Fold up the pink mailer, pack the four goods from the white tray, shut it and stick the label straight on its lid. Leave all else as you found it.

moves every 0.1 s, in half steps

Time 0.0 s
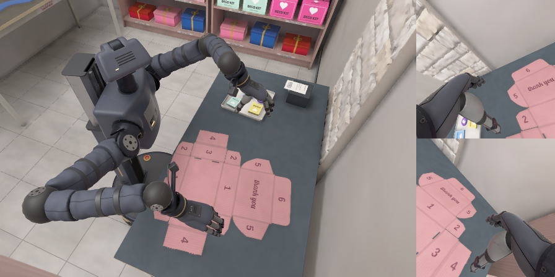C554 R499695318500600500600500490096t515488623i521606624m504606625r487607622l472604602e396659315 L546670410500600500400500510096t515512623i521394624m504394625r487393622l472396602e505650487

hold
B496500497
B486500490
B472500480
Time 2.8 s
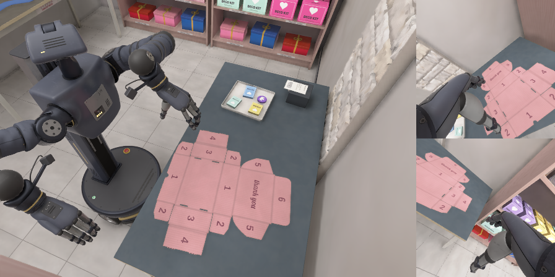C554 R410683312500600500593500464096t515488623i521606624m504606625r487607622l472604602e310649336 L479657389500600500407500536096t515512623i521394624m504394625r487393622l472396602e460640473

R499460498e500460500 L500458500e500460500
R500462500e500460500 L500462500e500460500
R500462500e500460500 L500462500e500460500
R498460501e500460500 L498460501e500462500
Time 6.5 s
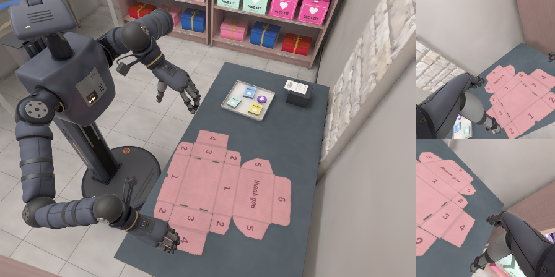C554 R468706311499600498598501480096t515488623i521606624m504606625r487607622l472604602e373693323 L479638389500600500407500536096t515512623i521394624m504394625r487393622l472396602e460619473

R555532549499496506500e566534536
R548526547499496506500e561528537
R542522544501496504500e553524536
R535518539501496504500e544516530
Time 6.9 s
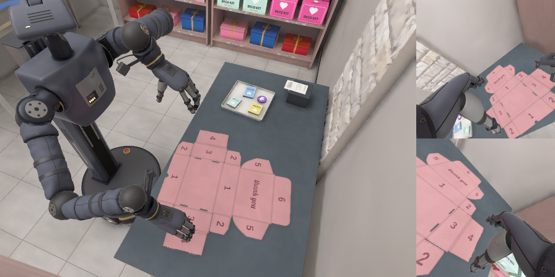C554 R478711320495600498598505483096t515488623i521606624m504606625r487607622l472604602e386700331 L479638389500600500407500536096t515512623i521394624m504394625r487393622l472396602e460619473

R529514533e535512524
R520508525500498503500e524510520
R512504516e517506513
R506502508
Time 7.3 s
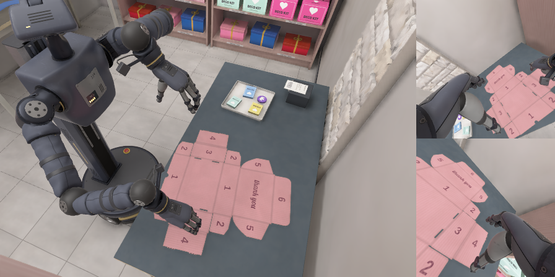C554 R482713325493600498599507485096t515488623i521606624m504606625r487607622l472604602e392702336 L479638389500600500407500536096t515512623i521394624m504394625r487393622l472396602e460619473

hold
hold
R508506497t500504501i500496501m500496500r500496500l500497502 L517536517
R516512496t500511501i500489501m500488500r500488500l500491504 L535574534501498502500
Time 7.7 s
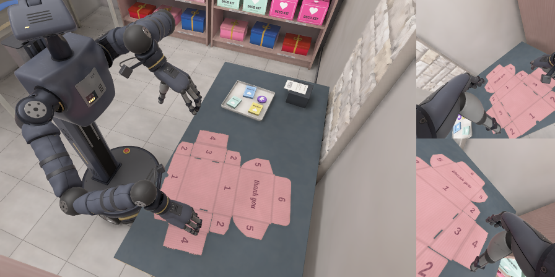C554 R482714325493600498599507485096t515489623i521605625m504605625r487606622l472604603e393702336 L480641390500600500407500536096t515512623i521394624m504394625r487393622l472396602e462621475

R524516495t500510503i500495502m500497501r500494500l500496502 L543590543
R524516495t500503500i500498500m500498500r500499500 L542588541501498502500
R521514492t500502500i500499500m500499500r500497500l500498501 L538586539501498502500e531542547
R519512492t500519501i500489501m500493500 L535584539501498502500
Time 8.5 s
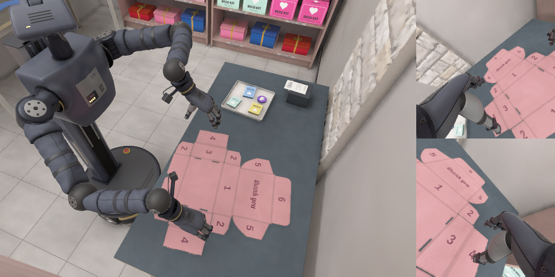C554 R492721322493600498599507485070t515508626i521592628m504594625r488595622l473597606e399700339 L499682409497600502405496532096t515512623i521394624m504394625r487393622l472396602e475642495

R515518494t500495499i500503498m500499500l500499501 L538584539501498502500
R514520495t500507499i500499500m500496500 L538584539501498502500
R514522495t500496499i500498499m500501500 L539586541501498502500
R512524496m500501500 L539586541501498502500
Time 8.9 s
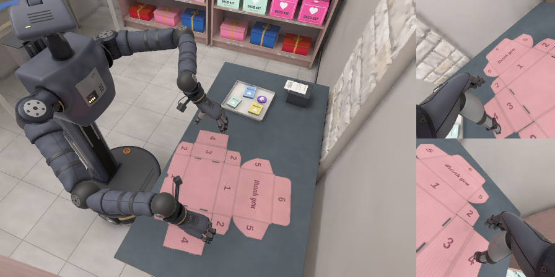C554 R495726321493600498599507485072t515506625i521593626m504593625r488595622l472596606e401700341 L507701418495600503405494531096t515512623i521394624m504394625r487393622l472396602e477652504

R508526497 L538586539503496500500
R503526500t500496500 L538586539e500536527
R500526500 L534588537501498502500
R500526500 L531590532
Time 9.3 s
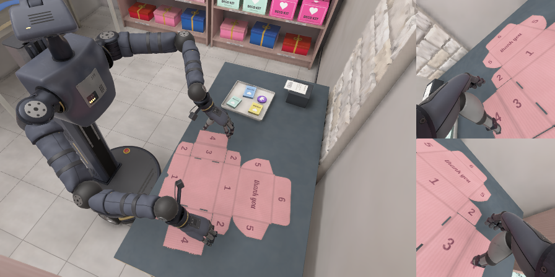C554 R496732320493600498599507485080t515499624i521595625m504594625r488595622l472596606e401702342 L515720426494600504405493529096t515512623i521394624m504394625r487393622l472396602e477661510

R500526500 L521594519
R500528500 L510594510e498542497
R499528498 L501570502
R499526498 L500540500
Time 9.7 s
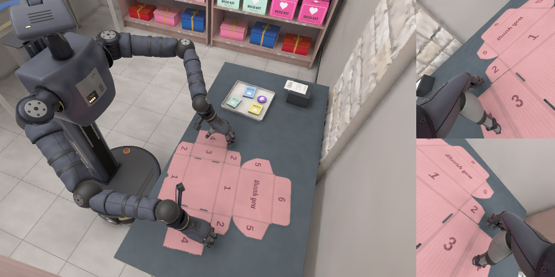C554 R496738320493600498599507485080t515499625i521595625m504594625r488595622l472596606e401704343 L517737428494600504405493529096t515512623i521394624m504394625r487393622l472396602e477670510

R498526501 L500526500
R500522503 L498522501
R500516500 L500514500
hold
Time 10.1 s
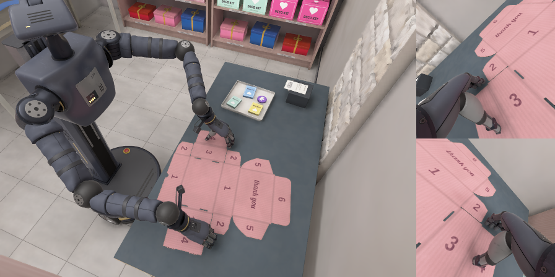C554 R496741320493600498599506485080t515499625i521595625m504594625r488595622l472596606e400705344 L517741428494600504405493529096t515512623i521394624m504394625r487393622l472396602e477673510

hold
R496502508501500502500 L492500496
R490500517 L485498493
R485500521i501499500m500500501 L486498501
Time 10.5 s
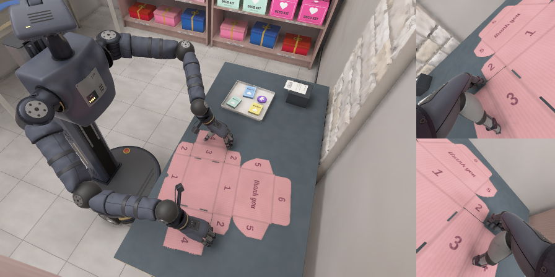C554 R495741323493600498599506485081t515499625i521595625m504595625r488595622l472596606e399706344 L515741427494600504405493529096t515512623i521394624m504393625r487393622l472396602e477673510

R478500521501502502500 L487498512
R470502527501504502500i500499500 L484500526500502500500
R464502536500504500500 L481500531500506500500
R462502540501504502500 L479500535501506502500
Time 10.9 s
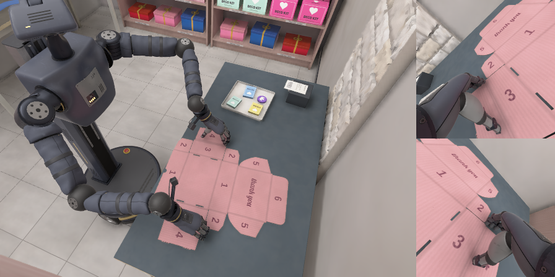C554 R488741329494600498598506482081t515499625i520595625m504595626r488595622l472596606e392711343 L512741432495600504405493532096t515512623i521394624m504393625r487393622l472396602e476672515

R461502538501504502500 L479500535501504502500
R461502538501504502500m500498500 L477502534500504500500e494488536
R459502539501504502500i501499501 L477502534500506500500e493490537
R459502539501504502500m501498500 L477500534
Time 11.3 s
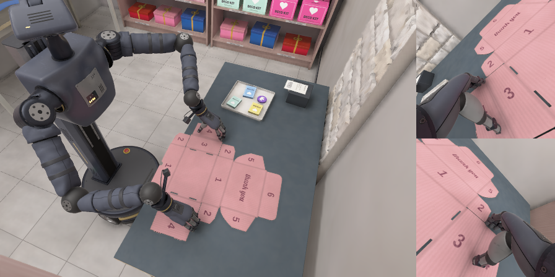C554 R480741337494600499597506478081t515499625i520596625m504594626r488595622l472596606e385717343 L507741440495600505407494535096t515512623i521394624m504392625r487393622l472396602e474671523

R460502541500504503500 L477500534501504502500m500502501
R460502541500504503500i501497501m501500500 L477502534501504502500
R460502541501504502500i501496501m500501500 L477502534500506500500m500503501
R460502541501504502500 L477502534
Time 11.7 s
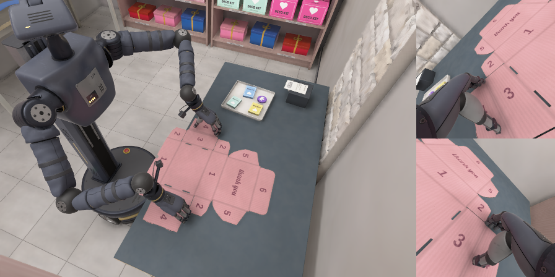C554 R471741345494600499597506475081t515499625i521596626m505594626r488595622l472596606e378720344 L502741447496600505408494538096t515512623i521394624m504393625r487393622l472396602e472671532

R460502541501504502500i501496500 L477502534500504503500
R460502541502504503500i501496500 L480502534500506503500m501503500
R462502540501504502500 L479502532501506502500
R469502532501504502500 L482502526m501503500
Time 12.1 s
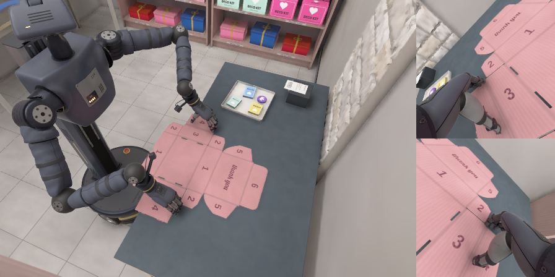C554 R463741354494600499596506471080t515499625i521594625m504594626r488595622l472596606e372724346 L497741454495600505409494541096t515512623i521394624m504394625r487393622l472396602e468670540

R479502522i502498500 L487502519501502502500
R489502513 L494502509
hold
hold
Ri501499500m499500500
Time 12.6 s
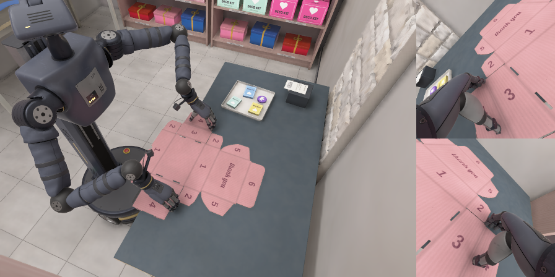C554 R461741356493600500595506470080t515499625i521593625m504594626r488595622l472596606e370725346 L496741456495600505409493542096t515512623i521394624m504394625r487393622l472396602e467670542

R502498499501500502500 L498496497
R507478493507502503500 L487468485498500501500m501501501e505484494
R513458483514508502500 L473440470497502500500e509474489
R515460479522514504500i500501500 L453452448494502499500m500499500e518482467
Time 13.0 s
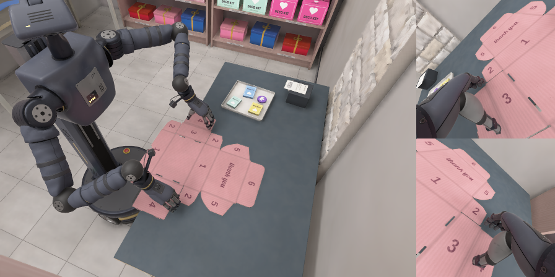C554 R463735354492599507594510467079t515499625i522593625m504595626r488595622l472596606e373723346 L492733452495600504410494542096t515512623i521394624m505395626r487393622l472396602e468667541

R516476484530516503500i499502500 L435482431494502499500m499499500
R516488488534518503500 L431498422496502501500
R516492488534520503500 L430500420494502502500m500499500
R515494489532520504500 L428500421493502500500
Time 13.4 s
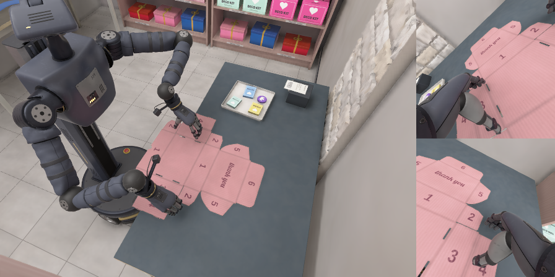C554 R466733352492594533588522458080t515499625i521594625m504595626r488595622l472596606e378723347 L477732434495600499410496544096t515512623i521394624m504394626r487393622l472396602e473670527

R513494491532518504500 L428500424493502500500e517518411
R513494491532518504500 L428500424492502499500e513516409
R513496491532518504500 L431504424493502500500e505522405
R513498491532518504500 L436522432496502501500e498532412
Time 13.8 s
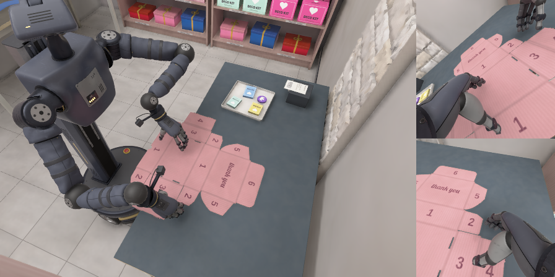C554 R469731351495582556581536454080t515499625i521594625m504595626r488595622l472596606e383722349 L461733417495600494411498545096t515512623i521394624m504394626r487393622l472396602e476674507

R513498491532520504500 L449536443494502499500e494534430
R513496491532520504500 L471536469e492530461
R515496489532518504500 L491526491
R516496491532518504500 L500522503
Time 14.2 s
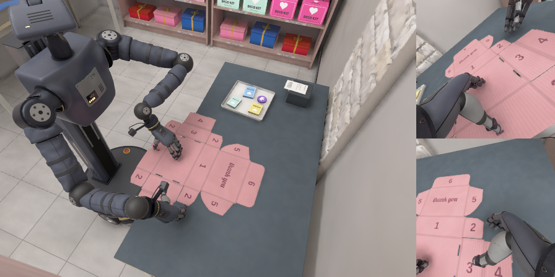C554 R473730350502566576573551454080t515499625i521594625m504595626r488595622l472596606e386722351 L456740412496600493411500546096t515512623i521394624m504394626r487393622l472396602e475680497

R511498492530518503500 L500522503
R506498495518512502500 L500514500
R503500498506504501500
R502502499
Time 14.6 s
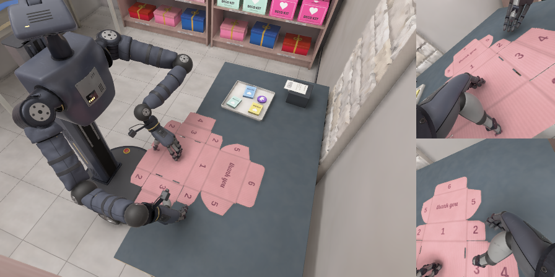C554 R474729349507556582569557455080t515499625i521594625m504595626r488595622l472596606e388722353 L456741412497600492411501546096t515512623i521394624m504394625r487393622l472396602e475682497

hold
Lm500499500
hold
L498508501498500497500
L495510504492500481500
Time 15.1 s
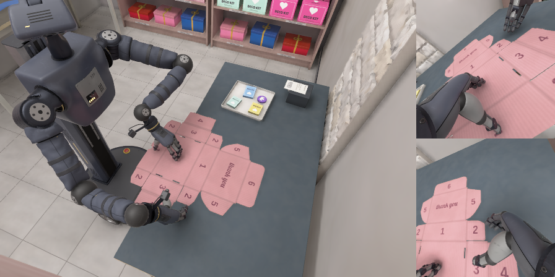C554 R474729349507557582569557455080t515499625i521594625m504595626r488595622l472596606e388722353 L456742412499600491411503546096t515512623i521394624m504394625r487393622l472396602e475683497

L492510506489500471500m500499501
L491510504487500468500e492520481
L492510503485500466500e491520477
L492512503484500465500e488526477
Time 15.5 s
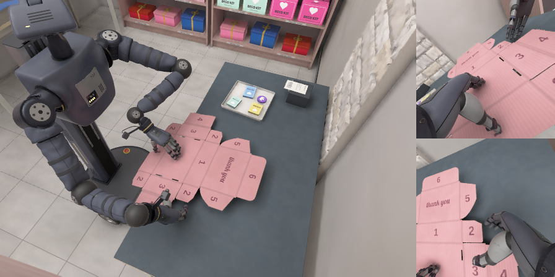C554 R474729349507557582569557455080t515499625i521594625m504595626r488595622l472596606e388722353 L455743412519597482414525544096t515512623i521394624m504393626r487393622l472396602e473687493

R507500517 L495510504487500472500m500501500
R518502546
R524500561 L501500502502500503500
R522490558 L504496499507498517500
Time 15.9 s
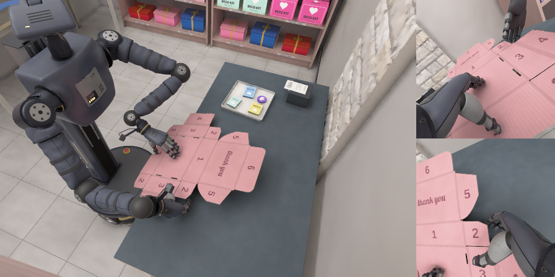C554 R477729357507557582569557455080t515499625i521594625m504595626r488595622l472596606e390724356 L455744412532592477418539542096t515512623i521394624m504393626r487393622l472396602e472690492

R520482555 L506494498510500525500
R521476556 L506496498512500526500
R524480561500506500500 L506496498513500528500e509476513
R526494563500514500500i500498501e506508518 L506498498513502528500m501501500
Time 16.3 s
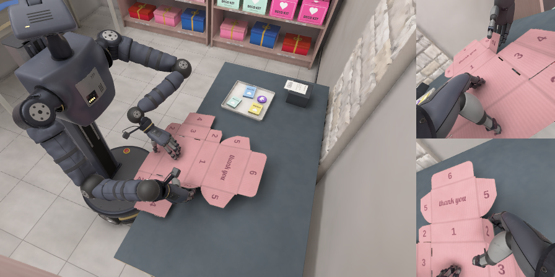C554 R482725369508557582568557453082t515499625i520598624m504595626r488595622l472596606e394724361 L455743412514598485413520544096t515512623i521394624m503392625r487393622l472396602e474686495

R524508564500520500500i501495501e492514516 L506502498512502531500
R520518555500528500500i501494501e486520522 L505502496512502531500
R517524547502532499500i501495501e481522521 L503504498509500523500m502503501
R516530543502534499500e477520516 L500508500m502503501
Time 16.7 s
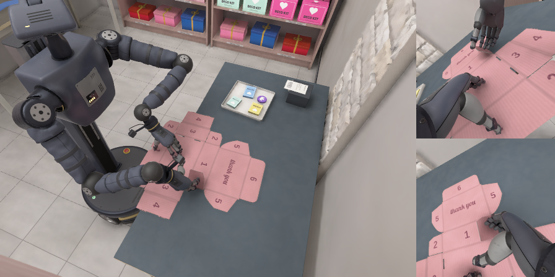C554 R486728380522557579559556442080t515499625i521594625m503595625r488595622l472596606e391728366 L456742412497600492411501545096t515512623i521394624m503392624r487393622l472396602e475682497

R512526531500526500500i501500500m501499500e483514510 Lm502504502
R507514513501512502500i500502500e494506505 L498512501504502505500m501505502
R503506500e498502501
Re498500501 Lm501506502
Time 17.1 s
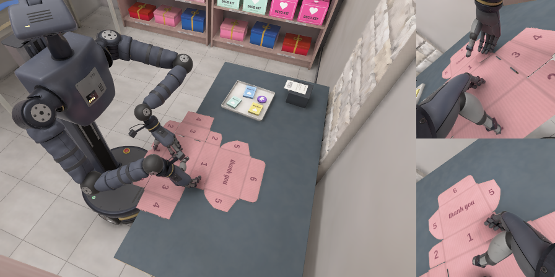C554 R489731385534557575550556434080t515499625i521594626m504594625r488594622l472596606e389730367 L456741412496600493411500545096t515512623i521394624m504391624r487393622l472396602e475682497

Rr499501500
R499498491501492502500t500508500i500494500m500492500r499492500l500495502 Lm501506503
R492484476501478502500t500511500i500490500m500488500r499488500l500492503 L497512500m501507503
R487474458502468499500t500511500i500491500m500488500r499488500l500492502
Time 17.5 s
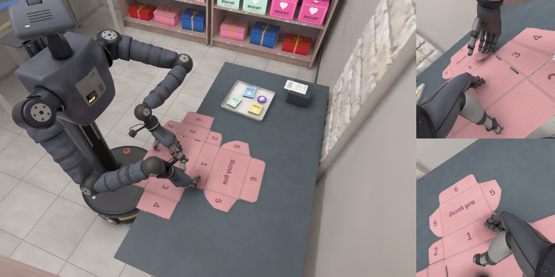C554 R487730383528557577554557438067t515505625i521589626m504587625r488587622l472592608e390728364 L456741412496600493411500545096t515512623i521394624m504392625r487393622l472396602e475682497

R483472446502464499500t500510500i500491500m500488500r500488500l500487501
R478480435500468500500t500510500i500490500m500495500r500495500l500488500 Lm501507502
R473492421500474500500t500508500i500491500m500495500r500495500l500496500
R457494423499480498500t500504499i500498499l500497500 L501496502502506506500m502508502
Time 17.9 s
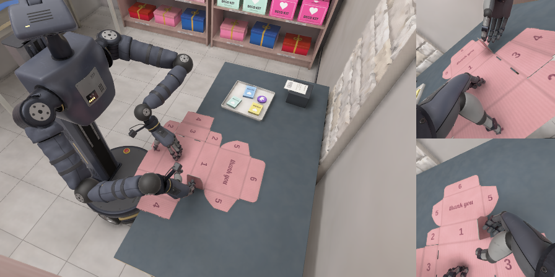C554 R482725370510557582567557452045t515517625i521577626m504577626r487577622l472578609e390722354 L456741412497600493411500545096t515512623i521394624m504392625r487393622l472396602e475682497

R434484436495488494500t501516497i500492498m500492499 L505466504502516506500
R424482466490490483500t500503499i500496499m500499499 L515454507502528503500m501505501
R425488502483486470500t501511498i500492499m500497499 L521468512502538499500m499496499
R433498526478484462500t499493502i500503501m500502501 L527488513500544497500m499494498e504468554
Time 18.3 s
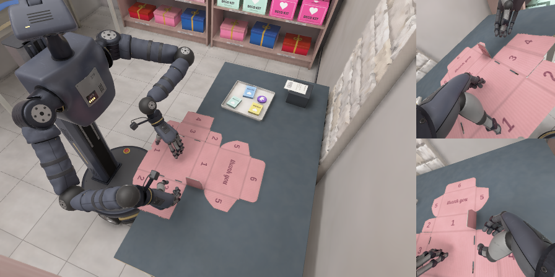C554 R467723361510562578579543456031t515526623i521570625m504573625r487575622l472577609e375725348 L459735413494600495421499562096t515512623i521394624m505399627r487393622l472396602e476675504

R441504535476484460500 L528500512499546498500e501470553
R444506535478484462500 L530502511499546498500e498472546
R444506535479482461500m500501500 L528502512499546496500e498472541
R443506537479482461500 L527502513499546496500
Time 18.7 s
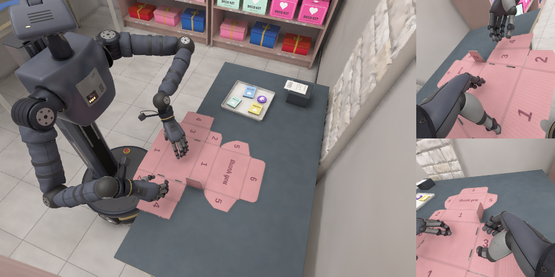C554 R454724368521571568592510462039t514520625i521574625m504574626r487575622l472577609e354731354 L465735416495600497447500585096t515512623i521394624m505394625r487393622l472396602e476669514

R443508537478484462500 L525502511500546497500
R443508537478484462500 L528504512500544497500
R444508535479482461500 L528504512499544496500
R444508535479482461500 L527502513499546496500
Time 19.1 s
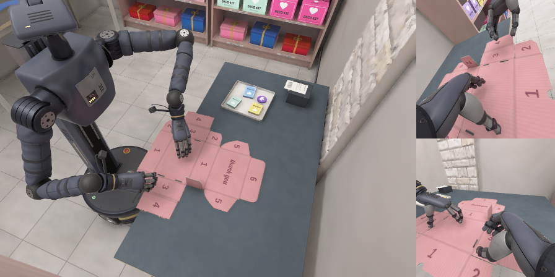C554 R442726376534573559594476475039t514520625i521574625m504574626r487575622l472577609e333733364 L471735418497600498479501598096t515512623i521394624m505394625r487393622l472396602e476662519

R445510537478482462500e409488558 L528500512499546496500
R448514540476482460500e416482561 L528502512499546496500
R452518547476482460500e422478559 L527504510500546497500
R461524552476484460500e437480560 L519510509500536497500
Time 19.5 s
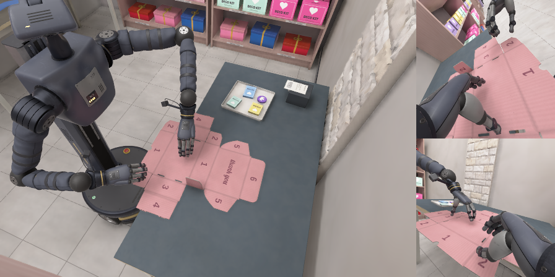C554 R431728385549570552584446493039t514520625i521574625m504574626r487575622l472577609e314729377 L477736421499600499513501599096t515512623i521394624m505394625r487393622l472396602e476661519

R470532561478484462500e456488566 L508524504499518498500
R479540570478482462500e475496575 L501536502500506500500
R485546575476482460500e489500574 L500540500
R489548577475482459500e494498554 L500530500
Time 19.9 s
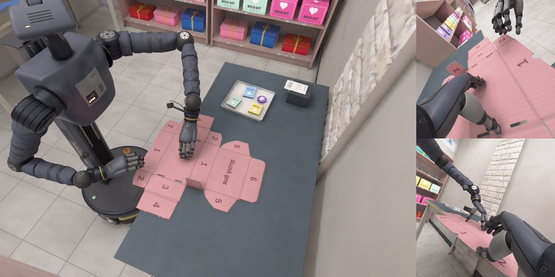C554 R427735397561563548567427511039t514520625i521574625m504574626r487575622l472577609e307728393 L478741421499600499521501598096t515512623i521394624m505394625r487393622l472396602e476666518

R490550579475482459500e496500532 L500520503m499499501
R494538561482486468500e501502514 Lm499499501
R498518528492494486500e500502503
L500518503
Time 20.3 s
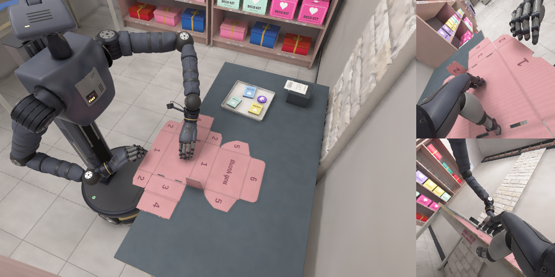C554 R425743412572553546545415528039t514520625i521574625m504574626r487575622l472577609e306728398 L478742421500600497521503598096t515513623i521394624m505395624r487393622l472396602e476667519

Lt500498501m498498502
hold
hold
hold
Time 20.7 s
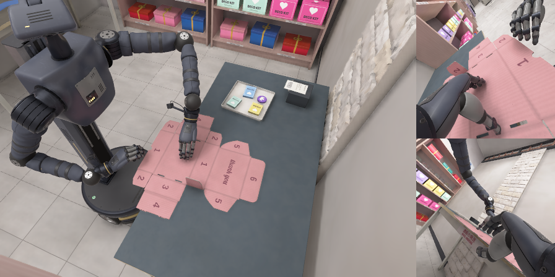C554 R425743412571553546545415528039t514520625i521574625m504574626r487575622l472577609e306728398 L478742421500600496521504598096t515513623i521394624m505395626r487393622l472396602e476667519

R505502494
Lt501498501m498497500
R503502498
hold
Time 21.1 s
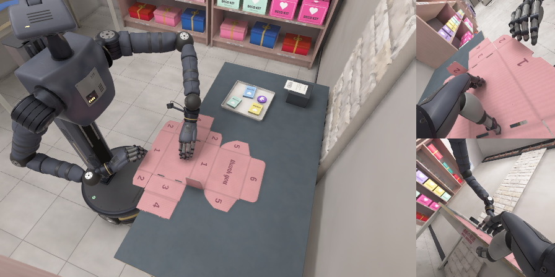C554 R425743411571553546545415528039t514520625i521574625m504574626r487575622l472577609e307728397 L478742421500600496521504598096t515513623i521394624m504394625r487393622l472396602e476667519

hold
R525502494500496500500
R549502492500494500500 Lm497497501
R557500491500492500500
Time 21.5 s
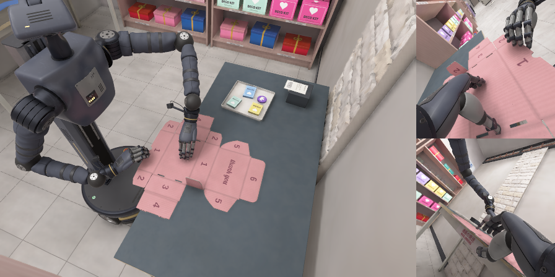C554 R430743411570553548544415530039t514520625i521574625m504574626r487575622l472577609e312731394 L478742421500600497521503598096t515512623i521394624m504394625r487393622l472396602e476667519

R551496493498492501500
R533476494 Lm497496500
R512454496 Lt502498501
R512444496500496503500
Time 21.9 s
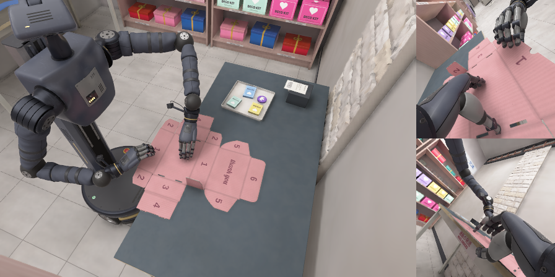C554 R437737410568554550543416532042t515517625i521574625m504574626r487575622l472577609e318734387 L478742421500600496522503598096t515512623i521394624m503394625r487393622l472396602e476667519

R523444494498492504500t500502499
R536450489496488505500t500504499 Lm499497500
R547460486493484507500t500505499
R555472485490484510500t499507499
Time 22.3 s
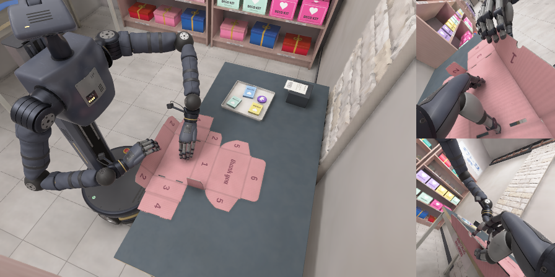C554 R444727408560559554544419540045t518514625i521574625m504574626r487575622l472577609e328735373 L478742421500600497521503598096t515512623i521394624m502393625r487393622l472396602e476667519

R562484483488486514500t498509499 Lm500498500
R564500483483488517500t496509499 Lm501498500
R565514485481490518500t495508499
R561522488480490520500t494506500 Lt501499500m501499501
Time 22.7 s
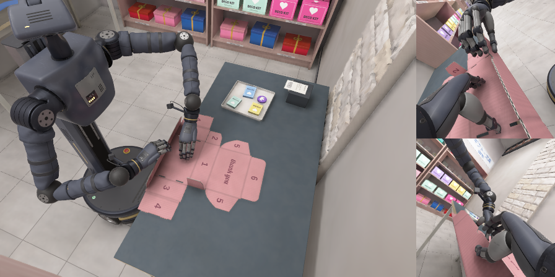C554 R454727405548571552548429551039t519521624i521574625m504574626r487575622l472577609e347734359 L479742421500600497521503598096t515512623i521394624m503392625r487393622l472396602e476667519

R547524493478492518500t493504500 Lm501499501
R498504504490498507500t493502500
R449486515504502495500t492502500 Lm501500501
R424498521502504496500t494499500 Lt500499501m501500501
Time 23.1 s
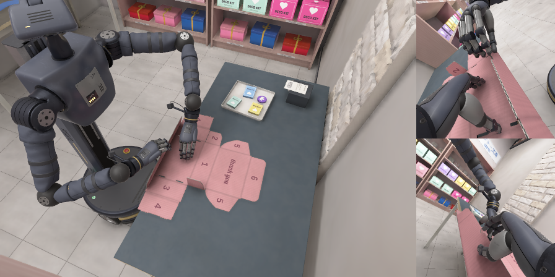C554 R452727407543577548551436557035t513524624i521574625m504574626r487575622l472577609e350732355 L479742421500600497521503598096t516512623i521394624m504392625r487393622l472396602e476667519

R423522516497504502500t496498500
R436526482495502506500t499497500
R452516443496500505500t503496500
R461508419498500504500t504497500 Lm501501501
